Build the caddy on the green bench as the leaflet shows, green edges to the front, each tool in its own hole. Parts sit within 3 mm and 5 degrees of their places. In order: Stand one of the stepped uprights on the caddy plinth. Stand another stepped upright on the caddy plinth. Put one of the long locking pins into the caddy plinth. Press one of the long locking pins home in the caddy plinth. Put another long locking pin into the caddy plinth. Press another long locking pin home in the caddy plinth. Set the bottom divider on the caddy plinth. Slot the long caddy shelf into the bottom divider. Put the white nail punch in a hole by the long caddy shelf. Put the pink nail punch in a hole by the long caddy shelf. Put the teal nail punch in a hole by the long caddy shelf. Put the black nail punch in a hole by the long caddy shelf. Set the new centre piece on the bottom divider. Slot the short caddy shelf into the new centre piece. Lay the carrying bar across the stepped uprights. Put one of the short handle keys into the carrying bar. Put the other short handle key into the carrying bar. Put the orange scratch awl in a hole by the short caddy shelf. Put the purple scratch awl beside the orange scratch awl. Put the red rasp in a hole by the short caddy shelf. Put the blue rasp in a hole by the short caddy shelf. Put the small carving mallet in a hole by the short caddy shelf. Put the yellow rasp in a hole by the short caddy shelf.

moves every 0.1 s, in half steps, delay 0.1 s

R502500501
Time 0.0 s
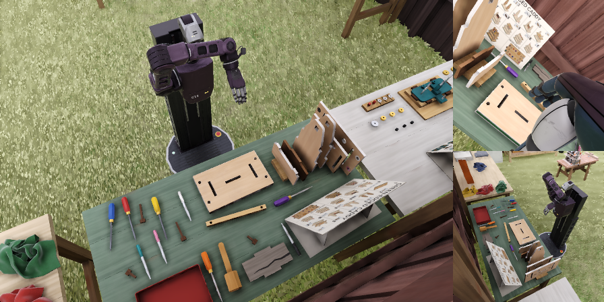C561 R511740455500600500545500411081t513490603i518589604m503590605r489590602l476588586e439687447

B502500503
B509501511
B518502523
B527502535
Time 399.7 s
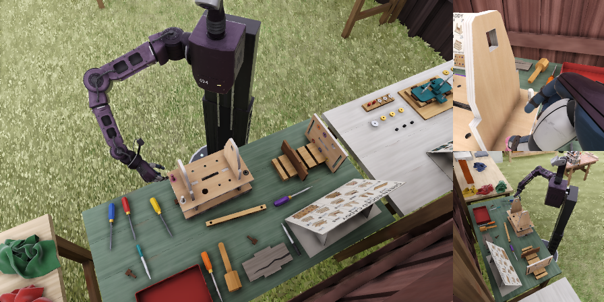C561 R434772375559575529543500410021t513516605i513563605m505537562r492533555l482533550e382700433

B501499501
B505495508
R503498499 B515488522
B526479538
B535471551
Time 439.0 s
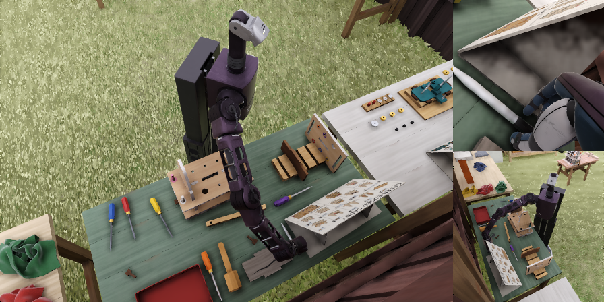C561 R573826314505600503590494544015t512520604i513559605m506537562r492534555l483532550e514744338

hold
Rt500505500i500495500
Rt500504500i500495500
Rt500504500i500495500
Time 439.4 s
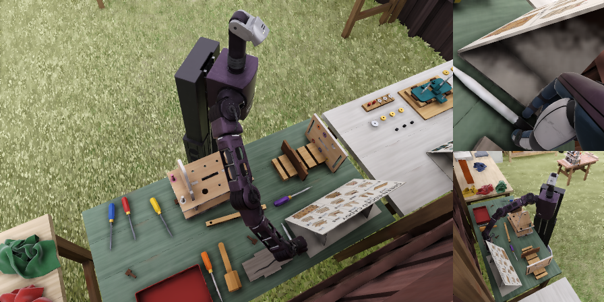C561 R573826314505600503590494544007t512525604i513553605m506537562r492534555l483532550e514744338

Rt500504500i500495500
Rt500504500i501495500
Rt500499500i501494500
Rt501506498i501494498
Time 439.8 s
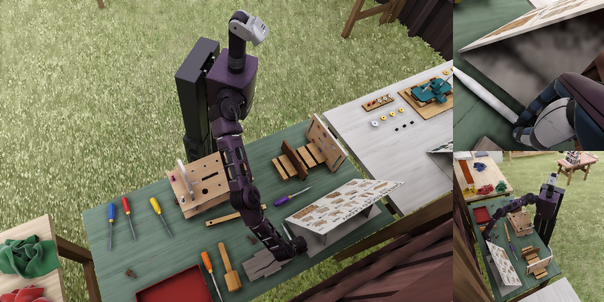C561 R573826314505600503590494544004t512527605i513549606m506537562r492534555l483532550e514744338

Rt502512496i502489495m500500498r500500498l500500498
R498500504t502518494i503485493m500500497
Rr500500497l501500498
Rm500500497l501500498
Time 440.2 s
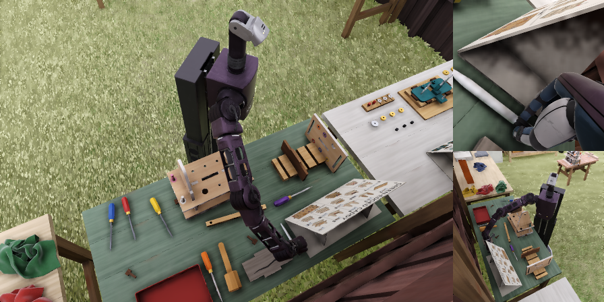C561 R573826314505600503590494544001t512528604i516548605m506537559r492534553l483532548e514744338

Rr500500498
Rm500500497r500500498l500500498
hold
Rt503516494m500500497r499500498l500500498
hold
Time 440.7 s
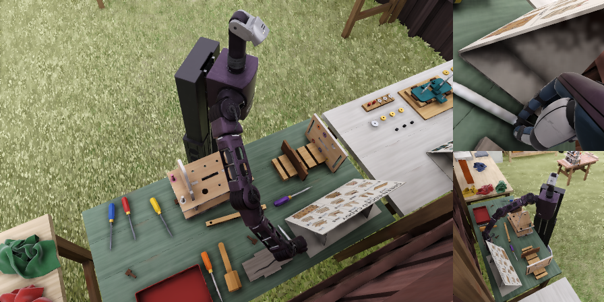C561 R573826314505600503590494544001t512529604i516548605m506537555r492533550l483533545e514744338

Rt504516494i500485493m500500498r500500498l500501498
hold
R501496503498500499500
R500492504495500497500i503485494m500501499r500501499l500501499
R497490505491500496500
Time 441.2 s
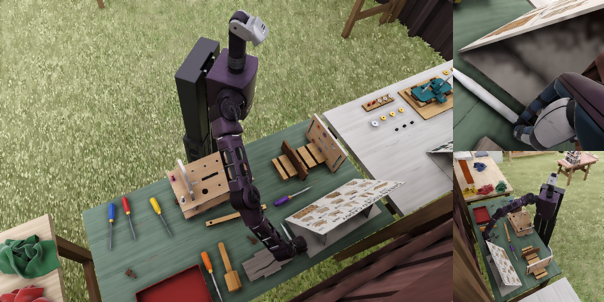C561 R573826314505600502590494544001t513529604i513548605m506537554r492534549l482533543e513743338

R497488505491500496500
R495488506489502495500
R490484511487506496500i501484494r499501499l500501500
R483482516485510495500
